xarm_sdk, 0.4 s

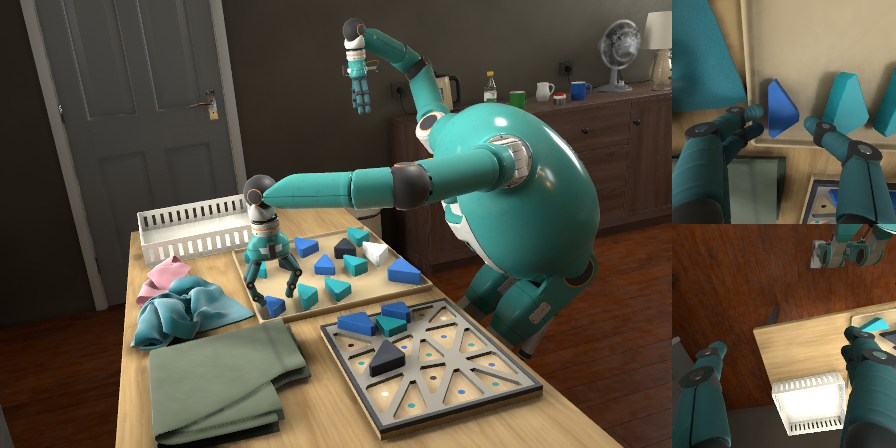R 299 -400 1093, 0 0 -100, 0 100 0, 126, tips 0 -75 146, 12 74 147, -12 74 147. L 652 305 807, 0 0 -100, -99 -15 0, 45, tips 0 31 145, 12 -31 146, -12 -31 146. Base. Camera 658 1480 1361, -12 -94 -33, -98 16 -9
right.set_servo_cartesian([298.8, -400.4, 1093.1, 180.0, 0.1, 179.9])
right.set_gripper_position(850)
right.move_thumb(0.0, -74.9, 145.6)
right.move_index(11.5, 73.7, 146.7)
right.move_middle(-11.5, 73.7, 146.7)
left.set_servo_cartesian([652.4, 304.7, 807.1, 179.8, -0.2, -81.4])
left.set_gripper_position(300)
left.move_thumb(0.0, 31.0, 145.1)
left.move_index(11.5, -30.7, 146.3)
left.move_middle(-11.5, -30.6, 146.3)
base.move(0.0, 0.0, 0.0)

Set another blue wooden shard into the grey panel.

right.set_servo_cartesian([298.8, -400.3, 1093.1, 180.0, 0.0, 179.9])
right.move_index(11.5, 73.6, 146.8)
right.move_middle(-11.5, 73.6, 146.8)
left.set_servo_cartesian([652.8, 304.7, 791.7, 179.9, -0.3, -81.4])
left.set_gripper_position(311)
left.move_thumb(0.0, 32.1, 145.1)
left.move_index(11.5, -31.1, 146.4)
left.move_middle(-11.5, -31.6, 146.3)
base.move(0.0, 0.1, 0.0)
